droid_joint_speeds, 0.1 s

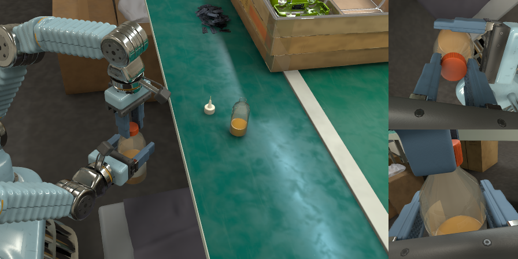R joints -14 7 5 138 140 40 9, 487 15 686, 67 74 -9, 74 -67 0, 71. L joints -32 32 11 60 -21 102 170, 476 1 753, -1 0 -100, -76 -65 1, 33. Torso joints 140. Camera 450 -718 1435, 17 70 -69, 98 -20 4

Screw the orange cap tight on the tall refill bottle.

[0.00, 0.00, 0.00, 0.00, 0.00, 0.00, 0.00, 0.39, 0.18, 0.03, 0.33, -0.01, -0.15, 0.06, -1.87, 0.77, 0.000]
